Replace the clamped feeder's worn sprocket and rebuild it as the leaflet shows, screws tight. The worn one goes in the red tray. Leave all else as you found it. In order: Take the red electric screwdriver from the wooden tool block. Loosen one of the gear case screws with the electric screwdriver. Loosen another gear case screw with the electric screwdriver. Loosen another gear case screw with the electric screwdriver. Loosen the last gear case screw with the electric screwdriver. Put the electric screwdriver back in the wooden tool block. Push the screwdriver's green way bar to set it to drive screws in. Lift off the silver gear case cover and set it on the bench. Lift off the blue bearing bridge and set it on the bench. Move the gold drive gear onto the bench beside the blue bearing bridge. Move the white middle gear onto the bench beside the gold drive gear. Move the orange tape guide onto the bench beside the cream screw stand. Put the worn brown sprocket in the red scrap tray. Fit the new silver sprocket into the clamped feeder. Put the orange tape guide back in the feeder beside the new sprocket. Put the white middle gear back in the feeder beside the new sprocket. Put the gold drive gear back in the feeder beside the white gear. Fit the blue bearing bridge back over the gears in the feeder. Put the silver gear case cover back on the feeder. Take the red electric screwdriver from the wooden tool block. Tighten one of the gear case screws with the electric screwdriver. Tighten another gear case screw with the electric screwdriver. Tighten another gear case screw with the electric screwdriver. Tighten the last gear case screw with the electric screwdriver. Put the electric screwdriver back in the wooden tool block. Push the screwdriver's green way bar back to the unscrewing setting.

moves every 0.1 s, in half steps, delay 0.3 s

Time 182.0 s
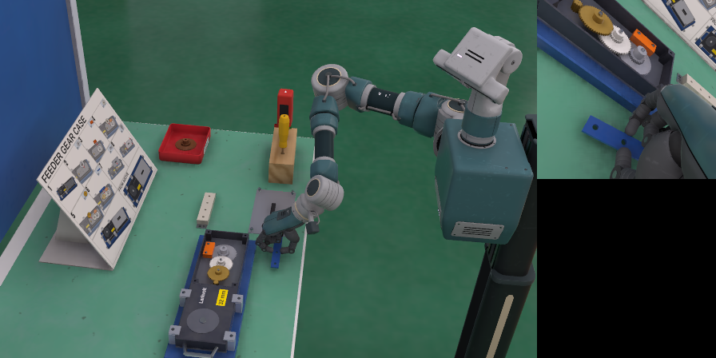C537 R515805574500600500401500512007t517531607i518561608m506545563r490542556l478542551e550727649

R501496498
R501480498
R499462497
R492450492
R480450487498500499500
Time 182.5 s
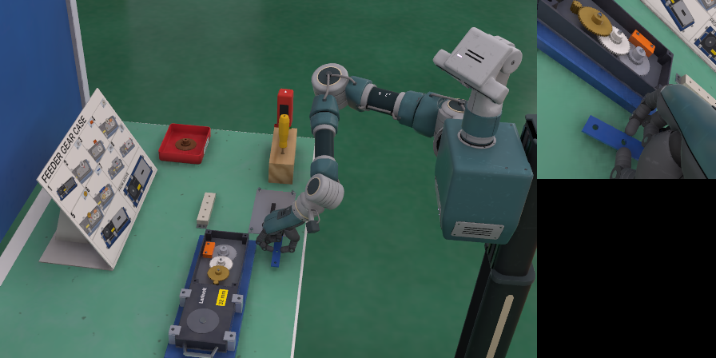C537 R515804575500600500401500512007t517531607i518561608m506545563r490542556l478542551e550727649

R451468477494500499500
R425486467488500501500
R411498463486500503500
R409500463486500503500
